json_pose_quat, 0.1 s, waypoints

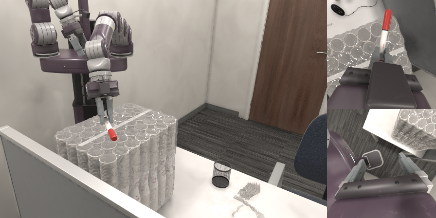R 282 25 569, 8 39 -91, 99 -15 3, 94. L 729 130 445, 44 10 -90, 23 -97 1, 15. Camera 1503 175 827, -90 16 -41, 16 99 3
{"right": {"position": [0.282, 0.025, 0.569], "rotation": [0.125, -0.742, -0.638, -0.165], "gripper": 0.094}, "left": {"position": [0.729, 0.130, 0.445], "rotation": [0.022, -0.966, -0.116, -0.228], "gripper": 0.015}}

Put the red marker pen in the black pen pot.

{"right": {"rotation": [0.124, -0.741, -0.638, -0.165]}, "left": {"position": [0.723, 0.147, 0.455], "rotation": [0.022, -0.966, -0.120, -0.229], "gripper": 0.000}}
